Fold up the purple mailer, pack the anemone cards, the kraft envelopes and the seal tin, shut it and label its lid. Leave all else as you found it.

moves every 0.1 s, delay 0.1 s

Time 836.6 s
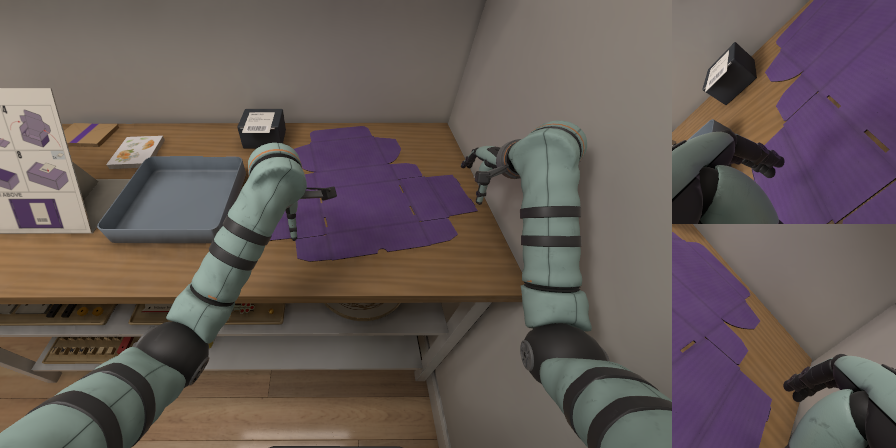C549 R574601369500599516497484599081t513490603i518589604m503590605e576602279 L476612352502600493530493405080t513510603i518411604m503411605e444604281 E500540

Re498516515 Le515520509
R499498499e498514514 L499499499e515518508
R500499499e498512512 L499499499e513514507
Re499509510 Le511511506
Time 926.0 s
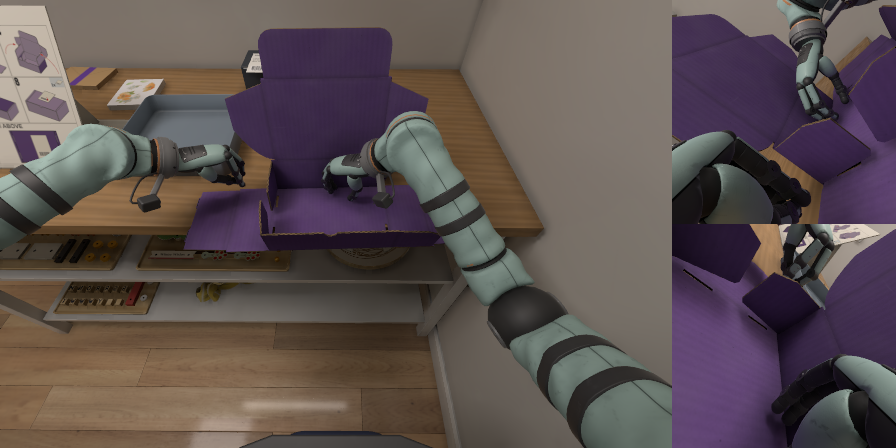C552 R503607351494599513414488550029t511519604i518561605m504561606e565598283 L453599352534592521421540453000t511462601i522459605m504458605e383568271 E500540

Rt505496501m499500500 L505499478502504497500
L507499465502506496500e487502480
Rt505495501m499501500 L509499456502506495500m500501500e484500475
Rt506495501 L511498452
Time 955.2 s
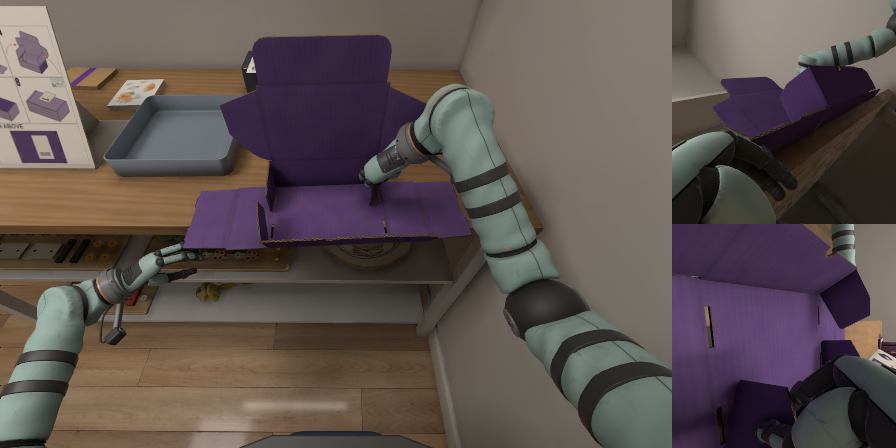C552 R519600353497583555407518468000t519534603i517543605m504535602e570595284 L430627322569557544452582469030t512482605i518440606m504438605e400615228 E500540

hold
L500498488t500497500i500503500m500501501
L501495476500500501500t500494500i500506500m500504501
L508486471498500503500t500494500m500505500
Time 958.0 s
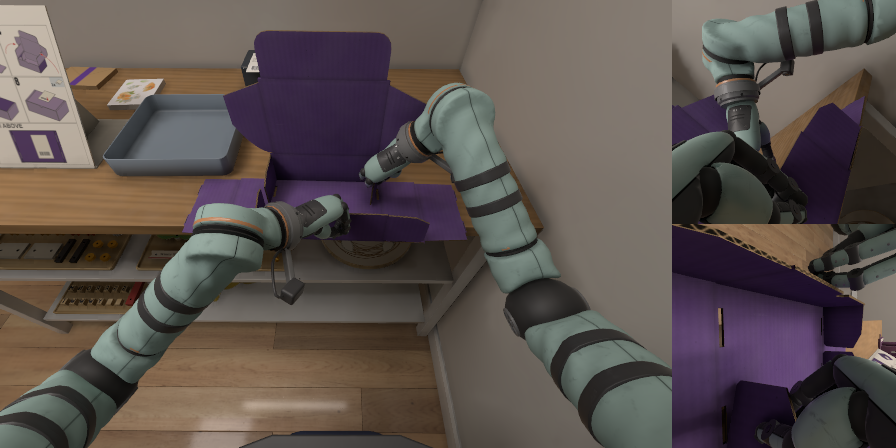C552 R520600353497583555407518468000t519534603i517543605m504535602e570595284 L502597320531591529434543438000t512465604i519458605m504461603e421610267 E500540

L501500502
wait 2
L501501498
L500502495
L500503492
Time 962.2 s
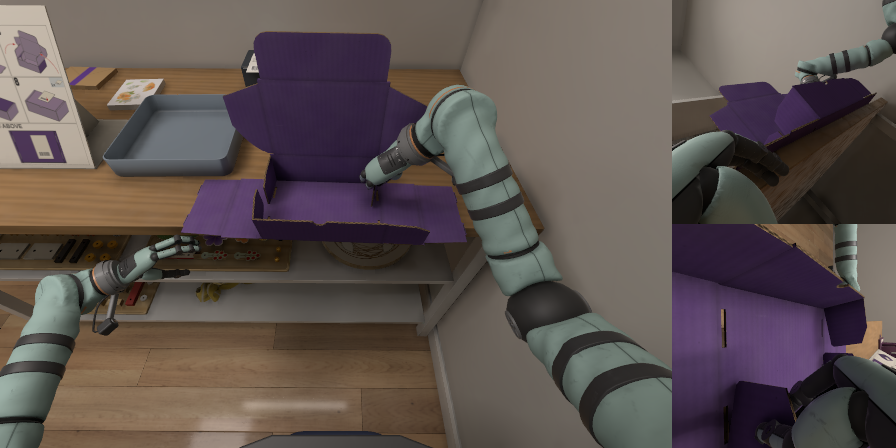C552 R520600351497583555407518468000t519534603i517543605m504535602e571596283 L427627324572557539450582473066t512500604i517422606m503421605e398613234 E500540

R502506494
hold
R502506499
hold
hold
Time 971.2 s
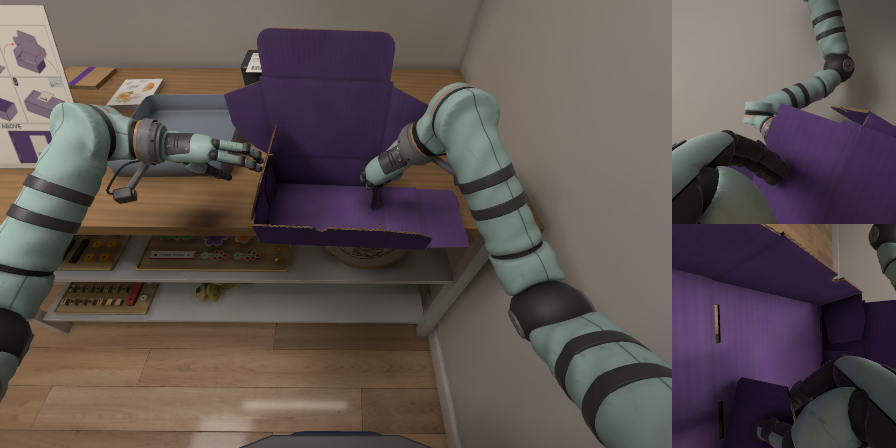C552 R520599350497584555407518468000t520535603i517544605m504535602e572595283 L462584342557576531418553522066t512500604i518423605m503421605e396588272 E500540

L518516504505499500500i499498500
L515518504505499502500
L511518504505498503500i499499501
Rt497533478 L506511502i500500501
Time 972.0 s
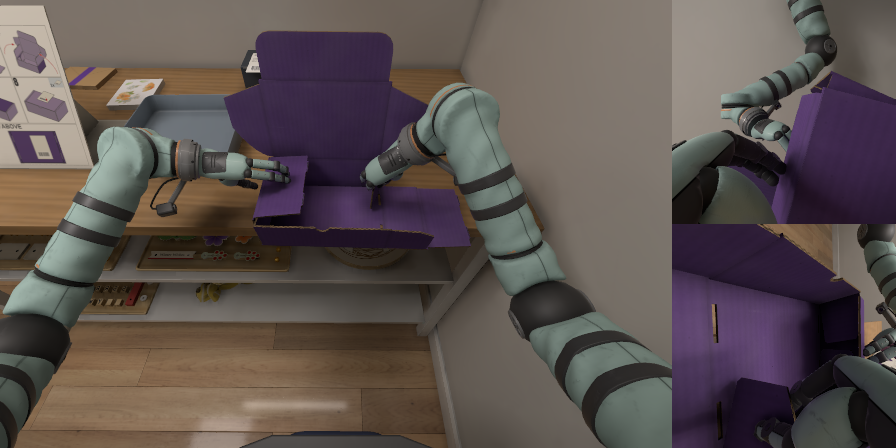C552 R520599350498584555407518468000t520535603i517544605m504535602e571595283 L470594345555574538417549525067t512500604i517419605m503421605e403595272 E500540

Li502504500
Li502504501
L501501500501500502500
L505505502502498506500i501504501
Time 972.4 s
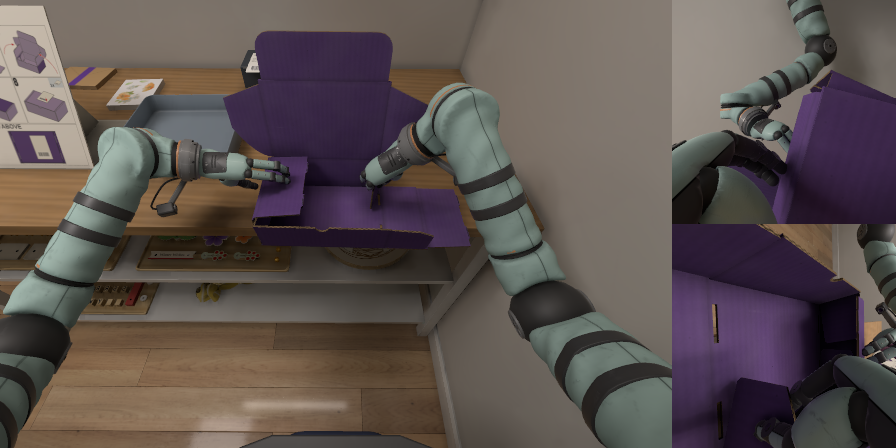C552 R520599350497584555407518468000t520535603i517544605m504535602e571595283 L470594345555574538417549525067t512500604i517420605m503421605e403595272 E500540

L508509504502497509500
L507509503503496511500i500504500e499495505
L504509501503495512500
L501508500502494511500
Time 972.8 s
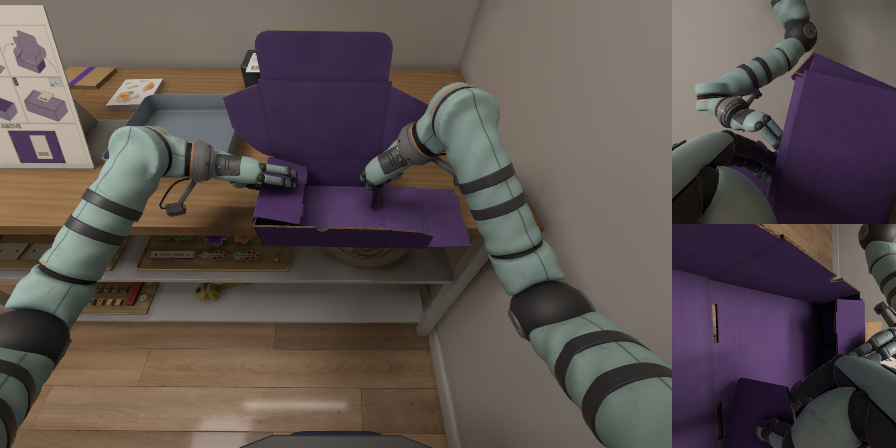C552 R520599350497584555407518468000t520535603i517544605m504535602e571595283 L472597346543579543410537522066t512500604i518422605m503421605e403594274 E500540

Rt496532479i498475484 L500505500502495509500
hold
hold
hold
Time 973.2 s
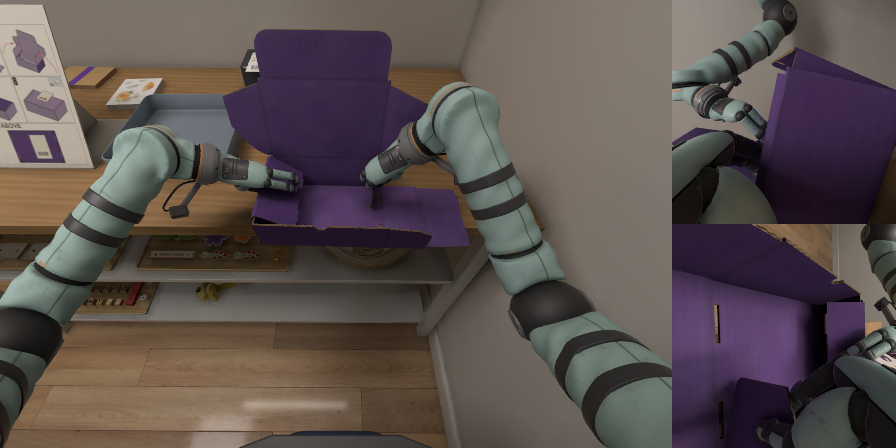C552 R520599350497584555407518468000t520535603i517544605m504535602e571595283 L472600346533582547405527518066t512500604i518423605m503421605e401593274 E500540

L500502499499498504500t501496500m500504500
L499505498498496508500t501491500i500501500m500510500
L499505498498495509500t500488500m500512500
L499506498498495509500t500488500m500512500
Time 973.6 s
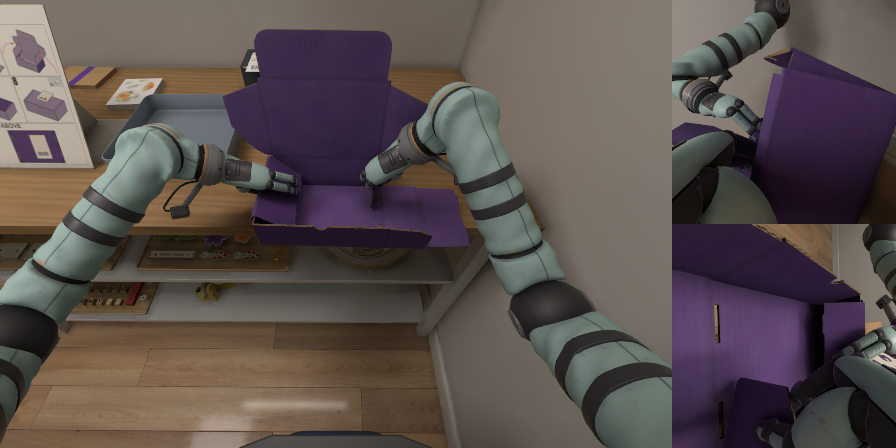C552 R520599350497584555407518468000t520535603i517544605m504535602e571595283 L471601346525585547403521514057t513495605i517422605m503428605e401591274 E500540

L498506498498495509500t500489500m500499500
L498507499498495509500t500497500i500506501m500501500
R500499499 L498508499497496510500
L498507499497496509500
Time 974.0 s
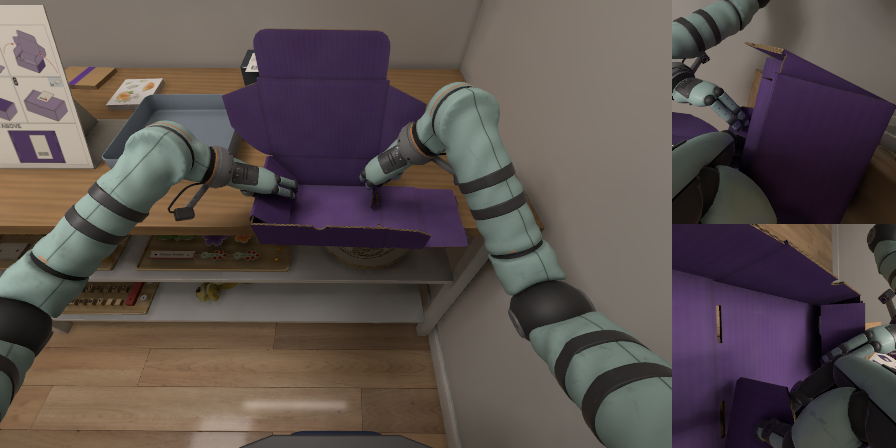C552 R519599350497584555407518468000t519535603i517544605m504536603e571595283 L470604346510588546401508506046t513485605i517424605m503428605e400589276 E500540

L498505499498497506500m501503500
Lt501499500i500504500
Lt501497500i500504500m501504500
Lt501496500i500505500
Lt501496500i500506500m501505500
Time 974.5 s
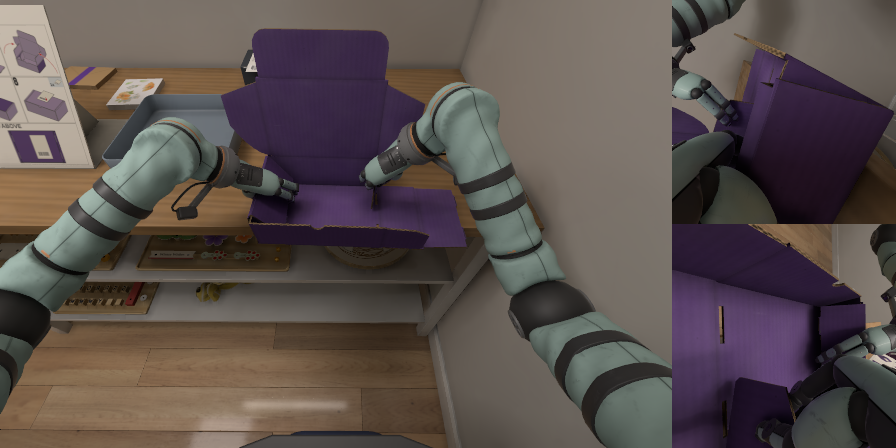C552 R519599350497584555407518468000t519535603i517544605m504536603e571595283 L470605346504590544400503503046t513486605i517426606m503428605e400586278 E500540

Lt501496499i500507500m501506499
Lt500495499i500508500
hold
Lt501494499i500509500m501507500
Lt501493499
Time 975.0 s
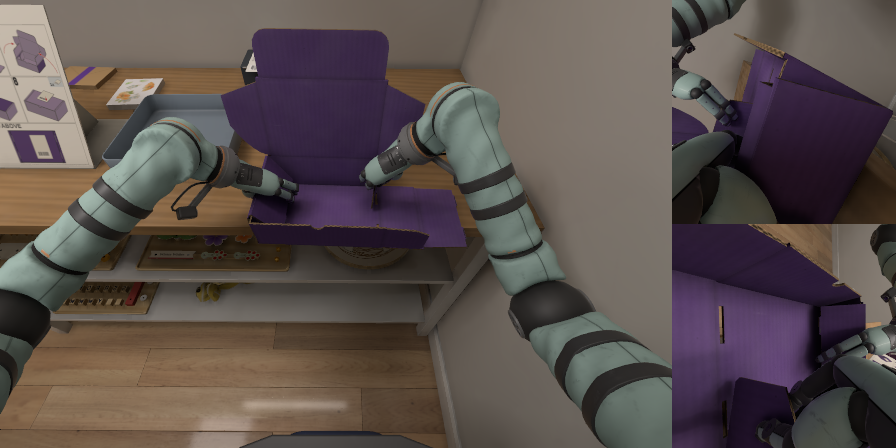C552 R519599350497584555407518468000t519535603i517544605m504536603e571595283 L470605346504590543400503503043t513484604i517427606m503429605e400586278 E500540

Lt501492499i500510500
Lt501491498m501507499
L499501499501499501500t501490498i500511499
L500500499
L500500500501500501500t501489498i499512499m501508499
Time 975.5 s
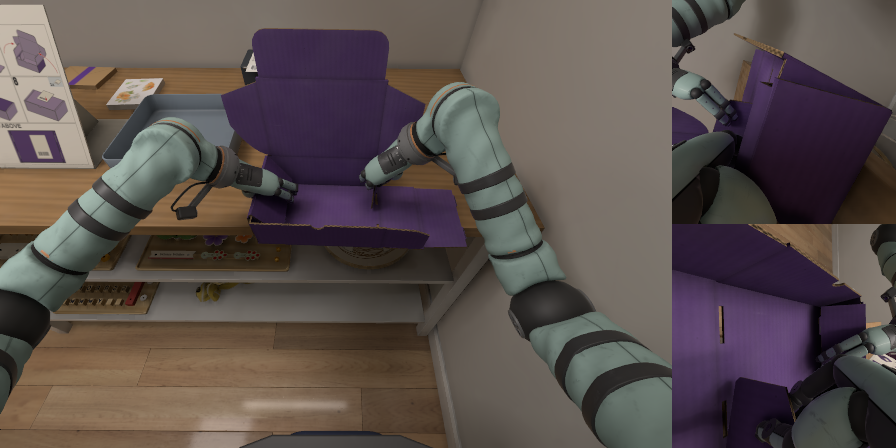C552 R519599350497584555407518468000t519535603i517544605m504536603e571595283 L470605346504590544400502503041t513482604i518428606m503430605e400586277 E500540

L500499500t501487498
L500499499501499501500t501486497i499513499m500509499
L500498499
Lt501485497i499515499
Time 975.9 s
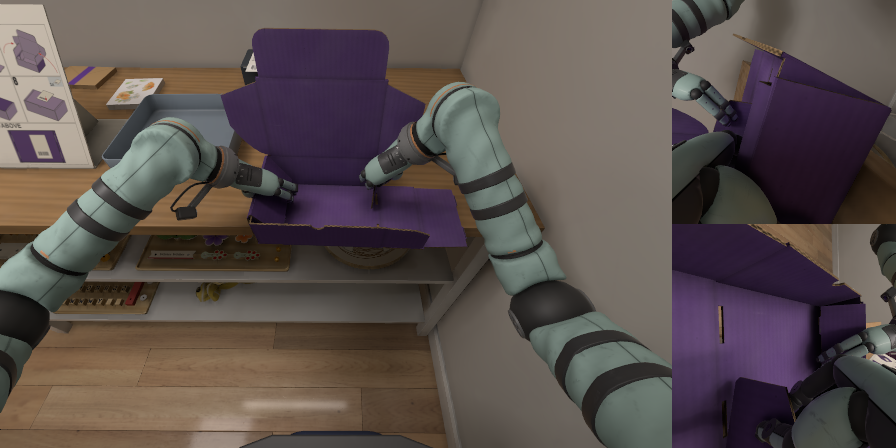C552 R519599350497584555407518468000t519535603i517544605m504536603e571595283 L470605345504589545400502504040t513482604i518428605m503430605e400586277 E500540

L500498500t501484496m501509498
Lt501483495i499516498
Lt501476492i500523496m501516497
hold
Rt496532480m501491494 Lt501475492i499523496m500516497
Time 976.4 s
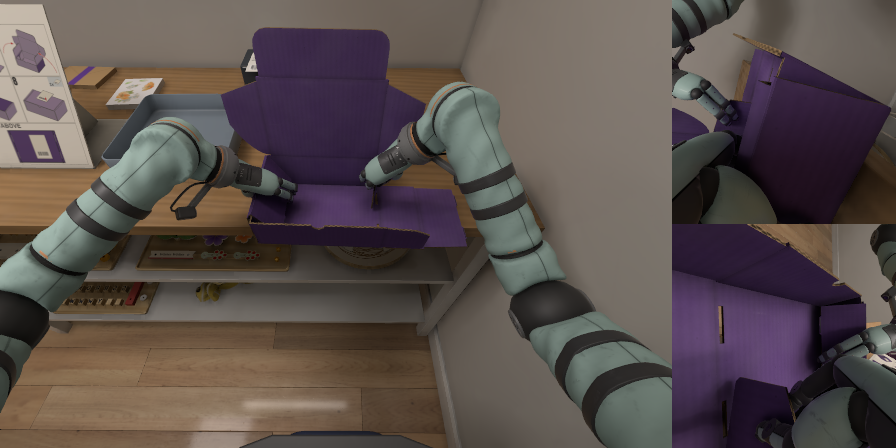C552 R519599350497584555407518468000t519535603i517544605m504536603e571595283 L470605346503589545400502503038t514481604i518429605m504431605e400586277 E500540

Lt502474491i499523496
Lt502473490m500516496
Lt502472490i499524495
Lt502471489
Lt503470488i499525494m500516495
Lt503469487m500517495
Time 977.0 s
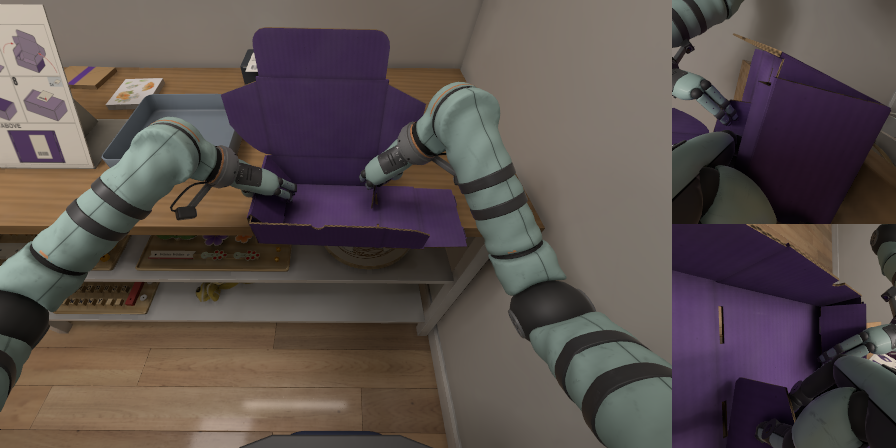C552 R519599349497584555407518468000t519535603i517544605m504536603e571595283 L470605346503589545400502503037t513481604i517430605m503432606e400586277 E500540

hold
L499499499t503468486i500526494
hold
Lt503466485i500527493m501518494
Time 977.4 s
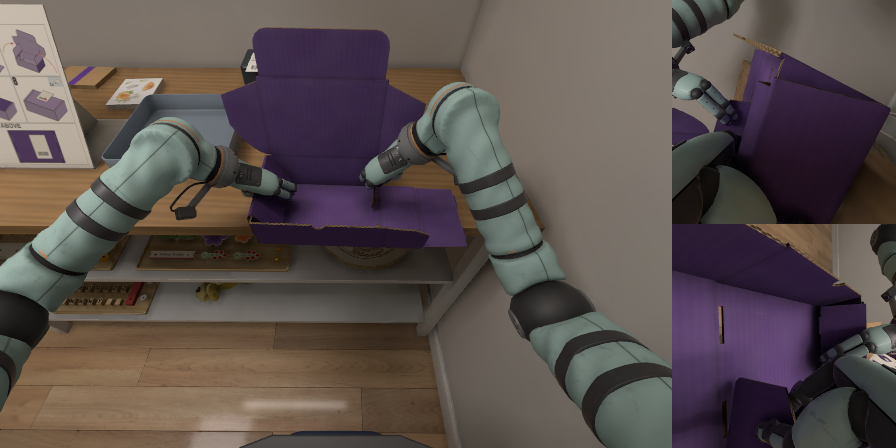C552 R519599350497584555407518468000t519535603i517544605m504536603e571595283 L469605345503589545400502503036t513480604i517431605m503433605e400586277 E500540

hold
L500500500502500500500t501481494i500515498m500509498
L500502502504500500500t500500499i499500500m499500500
L500503502505500500500t500501500i500499500m500499500
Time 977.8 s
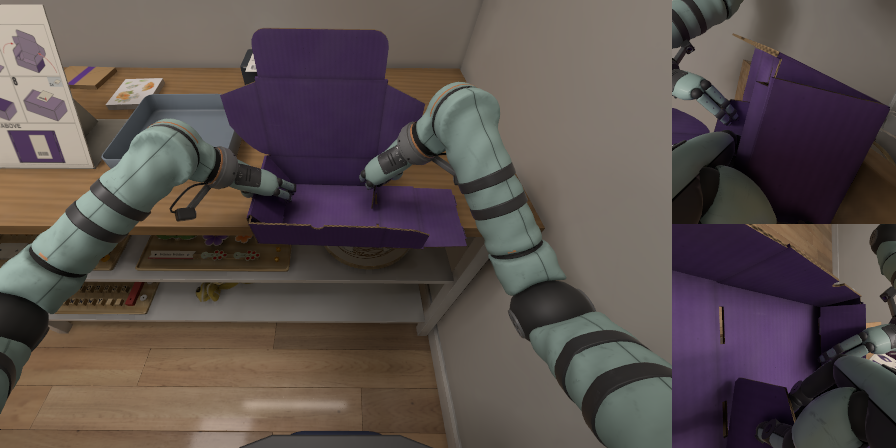C552 R519599349497584555407518468000t519534603i517544605m504536603e571595283 L469605346504589546400502504036t513480604i518431605m503433605e400587277 E500540

L500505503505500500500t500501500i500499500m500498500
L500506504505500499500t500501500i499500500m500499500
L500507504505500499500t500501500i499500500m500499500
L500505503504500500500
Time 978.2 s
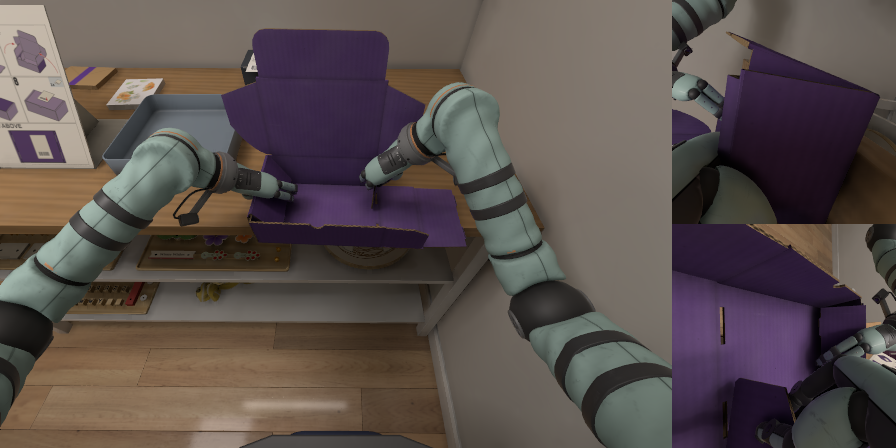C552 R519599350497584555407518468000t519534603i517544605m504536603e571595283 L470606348506585552400505505042t513483604i517427605m503428605e400590275 E500540

Lt500501500
Lt500498500i501504500m501502500
Lt500489499i501510500m501505500
L500504502501500500500t501479495i500515499m500508499
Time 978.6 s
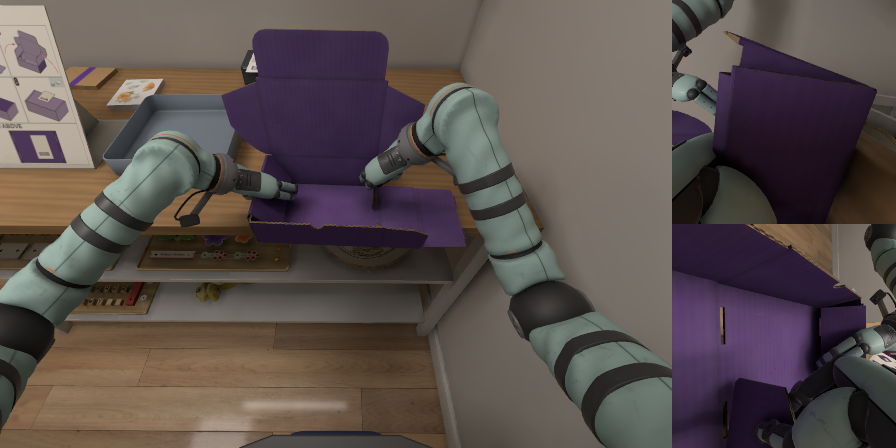C552 R519599350497584555407518468000t519534603i517544605m504536603e571595283 L469606348506584554400504505042t513483604i517428605m503428605e400591275 E500540

Lt501479495i499515499m500509499
Lt501487497i499509499m500505499
Lt501492499i499505500m500502500
Lt501495499i499502500m500501500
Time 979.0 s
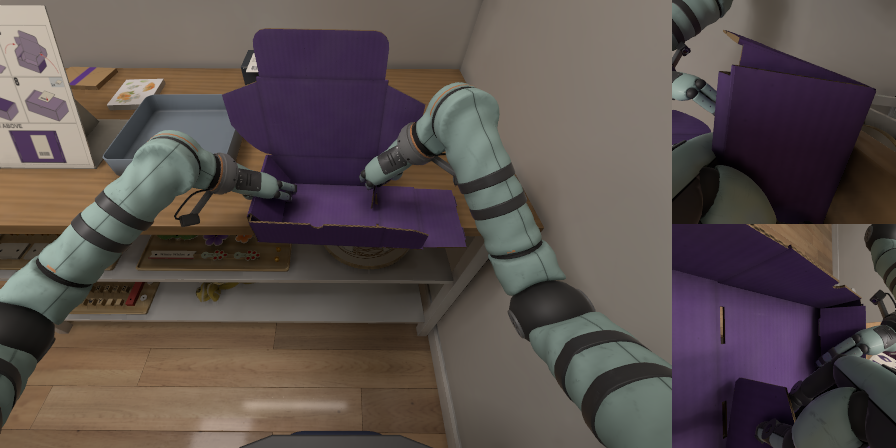C552 R519599350497584555407518468000t519534603i517544605m504536603e571595284 L469607348506584553400504505036t513480604i518432605m503431605e400590275 E500540

Lt502486496i499509499m500504499
Lt503472490i499519497m500510498
Lt504464484i499526494m500513497
Lt505465483
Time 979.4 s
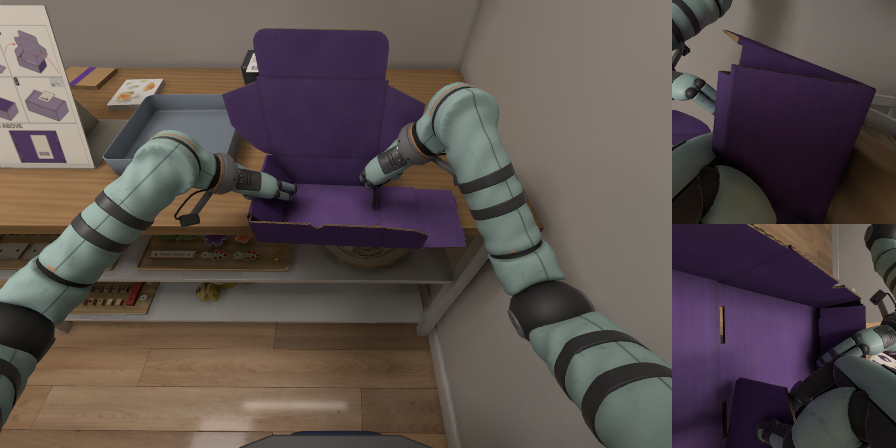C552 R519599350497584555407518468000t519534603i517544605m504536603e571595284 L469607348506584553400504505033t513479604i518433606m503433605e400590275 E500540

L501503501t505462481i499526492m500514497
hold
hold
Lt506463481
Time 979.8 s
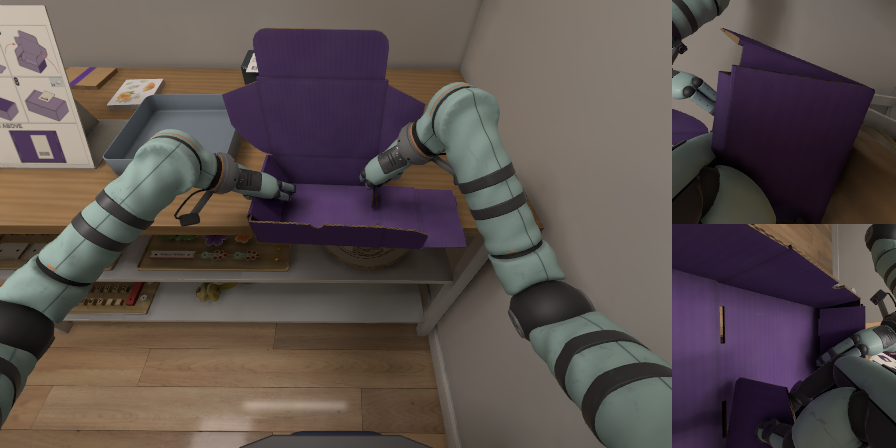C552 R519599350497584555407518468000t519534603i517544605m504536603e571595284 L469607348505585553400503505030t513478604i518435605m503435605e400590275 E500540

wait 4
Lt503480493i499513497m500506498
Lt500501500i500501500m500501500
Li500499500m500499500
Lt500501500i500499500m500499500
Lm500499500
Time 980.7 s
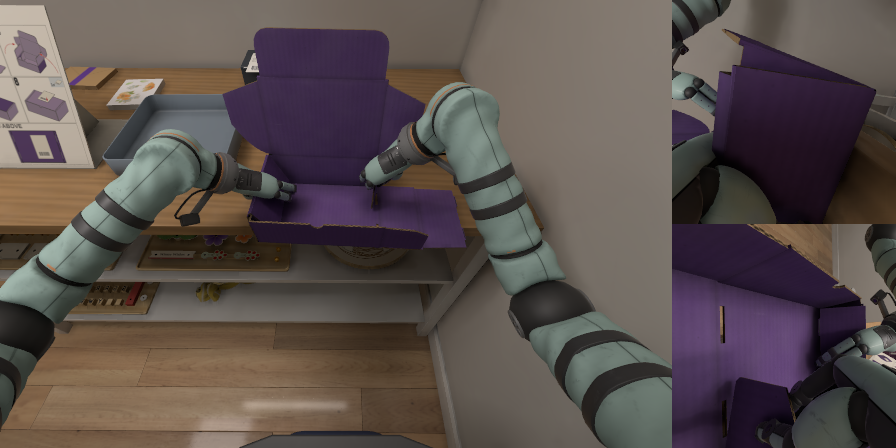C552 R519599350497584555407518468000t519534603i517544605m504536603e571595284 L469607348505584553400503505035t513481604i518433606m503433605e400590275 E500540

hold
Lt500494500i499505500m500502500
Lt501484496i499511498m501506499
Lt502474491i499518496m501510498
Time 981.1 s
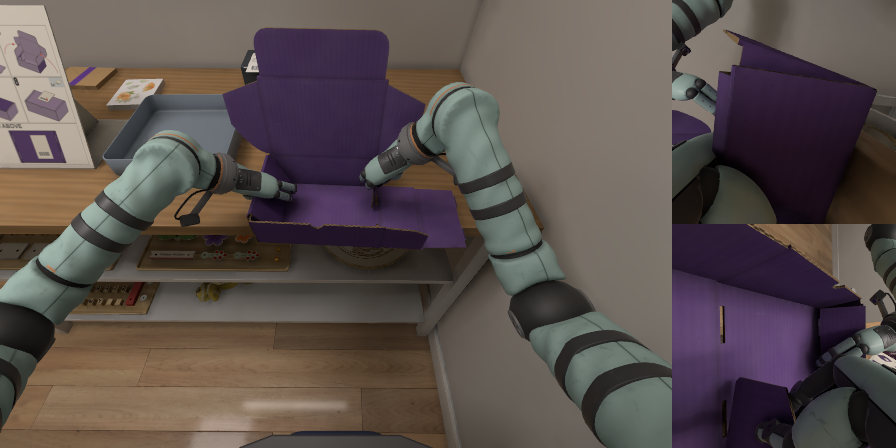C552 R519599350497584555407518468000t519534603i517544605m504536603e571595284 L469607348506584553400504505036t513481604i518432606m503432605e400590275 E500540

Lt502474491i499518496
Lt502481494i499511498m500503499
Lt501488497i499505499m500499500
Lt501492498i499502500m499497501
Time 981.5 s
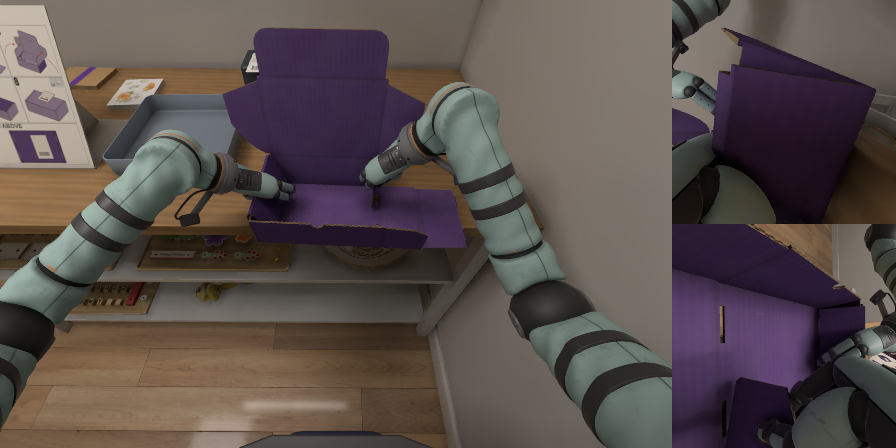C552 R519599350497584555407518468000t519534603i517544605m504536603e571595284 L469607348505584553400503504028t513478604i518437605m504438604e400590275 E500540

Lt502482494i499509498m500501500
Lt504469487i499519495m500507498
Lt505463482i499525493m500510497
Lt505463481i499521493m500509497
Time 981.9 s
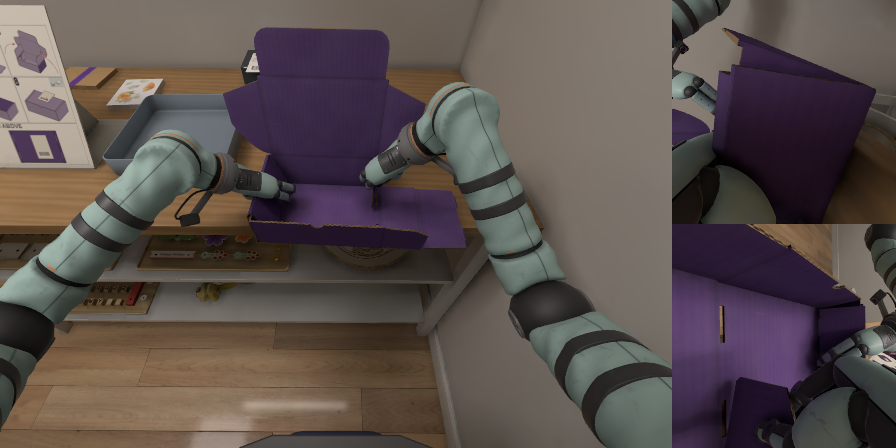C552 R519599350497584555407518468000t519535603i517544605m504536603e571595284 L469607348505584553400503504027t513478604i518438605m504439604e400590275 E500540

Lt505461479i499521493m500508498
hold
hold
hold
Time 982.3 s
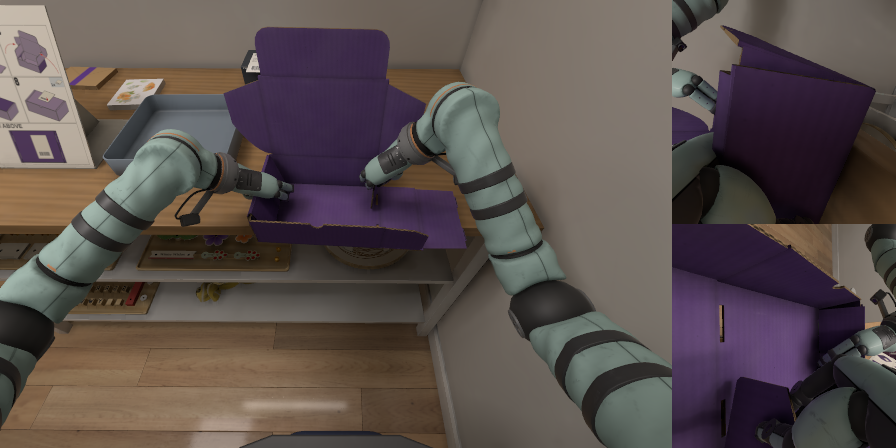C552 R520598350497584555407518468000t519535603i517544605m504536603e571595284 L469607349504585553400502504020t513476604i518443604m503444603e400590275 E500540

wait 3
Rt495532480m501491493
hold
hold
Lt502478492i500510497m500503499
Lt500501500i500501500m500501500
Li500499500m500499500
Lm500499500
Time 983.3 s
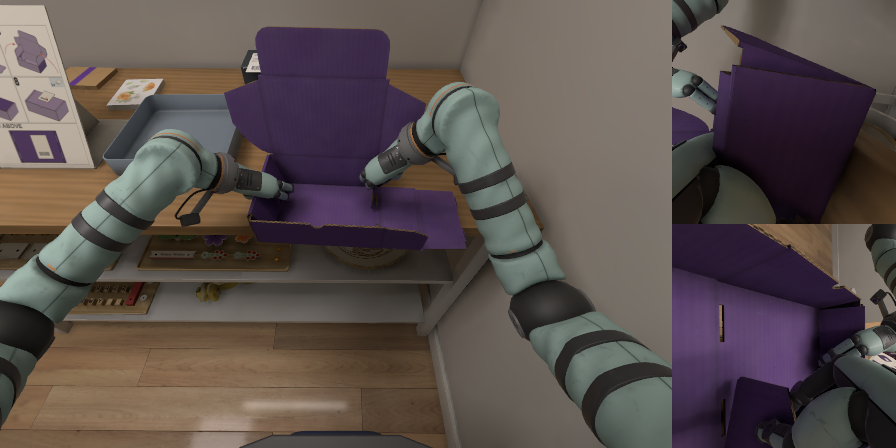C552 R520599350497584555407518468000t519535603i517544605m504536603e571595284 L469607348504585553400503504023t512478604i518442605m503443603e400590275 E500540

Lt500498500
hold
Lt501492499i500503500m500499502
Lt502481495i500510498m500502500
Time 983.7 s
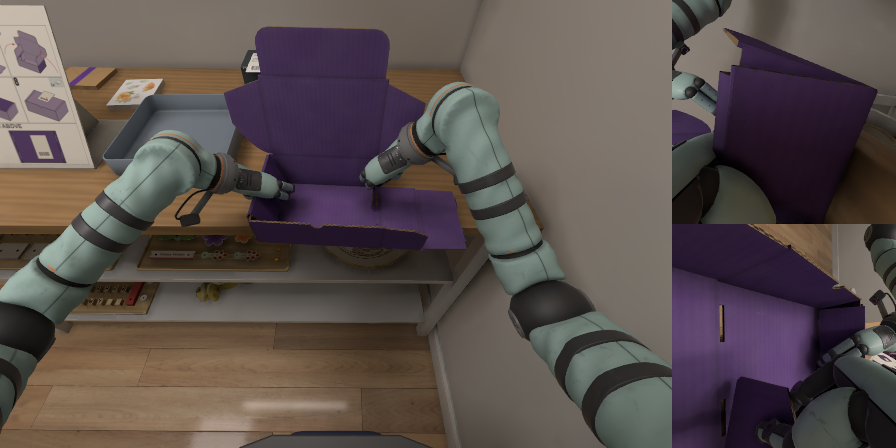C552 R519599350497584555407518468000t519535603i517544605m504536603e571595284 L469607348506584554400504505027t513481604i518440605m503442603e400590275 E500540

Lt503472490i499516495m500506498
Lt502475491i499514496m500506498
Lt501482494i500506498m500501500
Lt501487496i500501500m500497501
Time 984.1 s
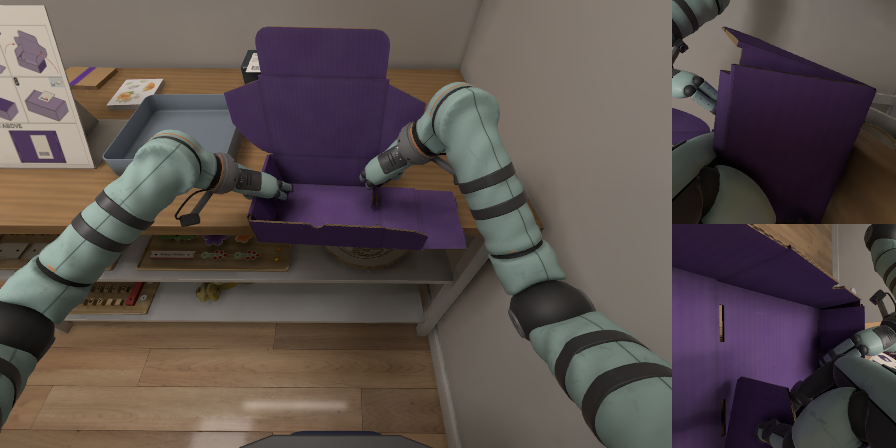C552 R519599350497584555407518468000t519534603i517544605m504536603e571595284 L469607349505584553400503504019t513477604i517446604m503446603e400590275 E500540

Lt501491498i500498501m500496502
Lt502479493i500507498m500501500
Lt504467485i499517494m500507498
Lt505462480i499521491m501510496
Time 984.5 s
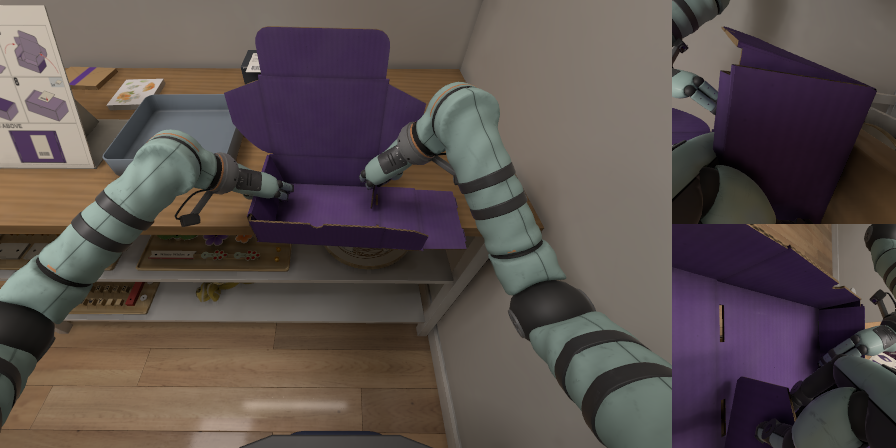C552 R520599350497584555407518468000t519534603i517544605m504536603e571595284 L469607349505584554400503504020t513478604i518445604m503444604e400590275 E500540

Lt505460479i499519492m501509497
Lt505460478m500506498
Li502514494
hold
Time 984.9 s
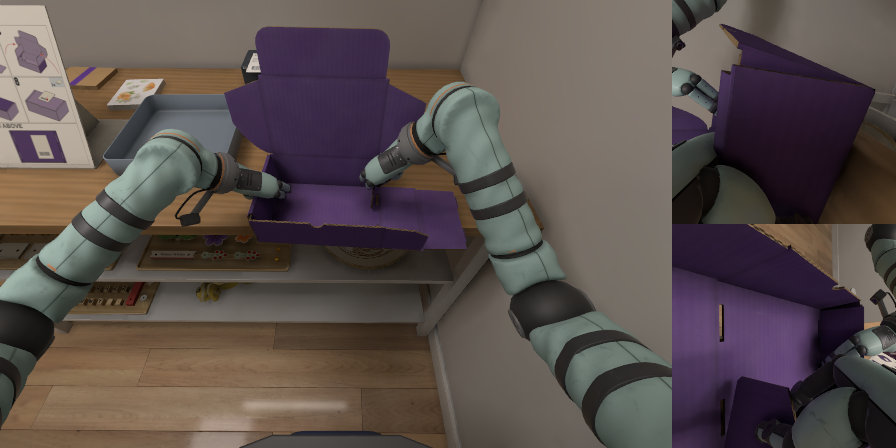C552 R520598350497584555407518468000t519535603i517544605m504536602e571595284 L469607349503585553400502503010t512475604i514453602m504452602e400590276 E500540

hold
Li499512495
hold
Li499510495
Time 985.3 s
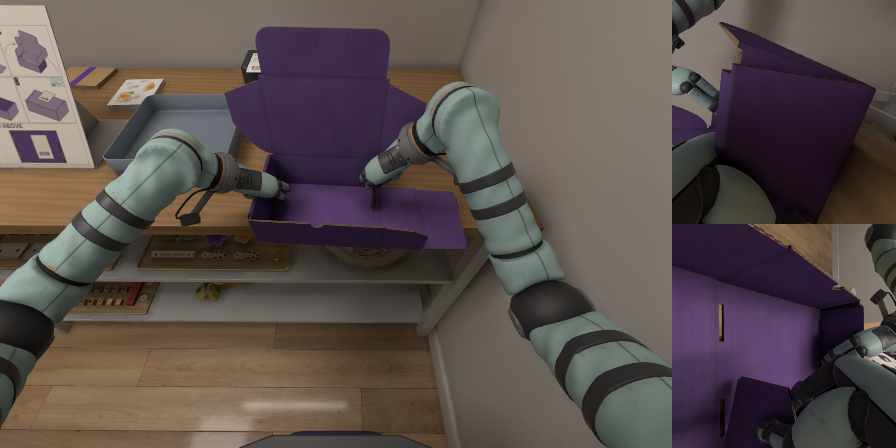C552 R520598350497584555407518468000t519535603i517544605m504536602e572595284 L469607349502585553400501502008t513474604i517454602m503453601e400590276 E500540

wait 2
Lt503471488i500507497m500501500
Lt501491498i500502499
Lt500501500i499500500m500499500
Lt500499500m500500499
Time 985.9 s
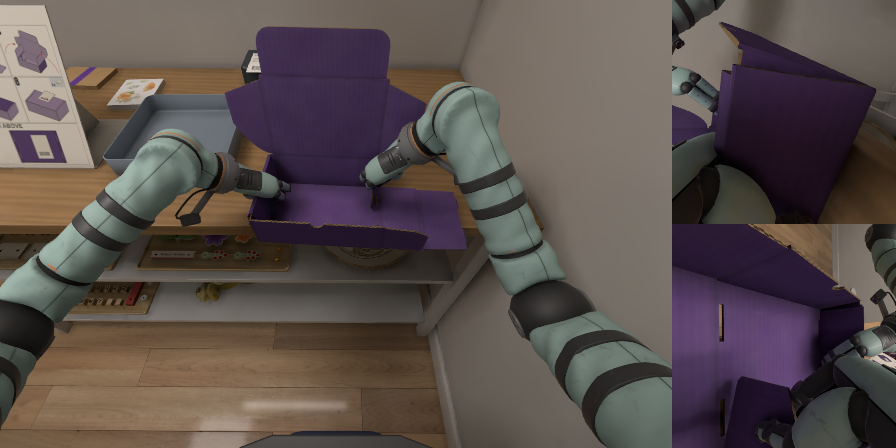C552 R520598350497584555407518468000t519535603i517544605m504536602e571595284 L469607349503584553400502503010t512476604i517454603m503453602e400590276 E500540

Lt500497499
Lt500495500i501493503m500494504
Lt501485497i501499501m500497503
Lt503473491i501509496m500502500
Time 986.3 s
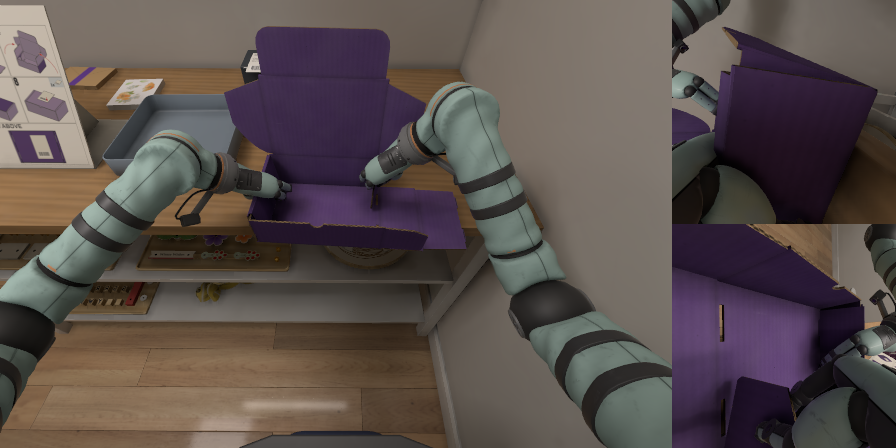C552 R519598350497584555407518468000t519535603i517544605m504536602e571595284 L469607349505584554400503504014t512479605i516452603m503452601e400590275 E500540

Lt504465485i500520491m501508497
Lt503470488i499515494m500506498
Lt503473490i501505498m500501500
Lt502479493i502497502m500497501
